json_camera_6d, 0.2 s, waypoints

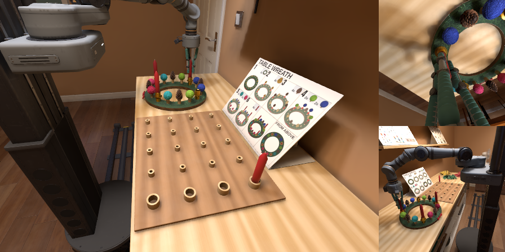R 5 -348 1105, -2 83 56, 36 53 -77, 21. Base. Camera 457, 3 -83 -56
{"arm": {"position": [0.005, -0.348, 1.105], "rotation": [0.931, -0.186, 0.314, 0.364, 0.531, -0.765], "gripper": 0.021}, "base": [0.000, 0.000, 0.000]}

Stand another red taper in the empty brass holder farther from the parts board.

{"arm": {"position": [0.004, -0.347, 1.106], "rotation": [0.928, -0.186, 0.322, 0.371, 0.530, -0.763], "gripper": 0.018}, "base": [0.000, 0.000, 0.000]}
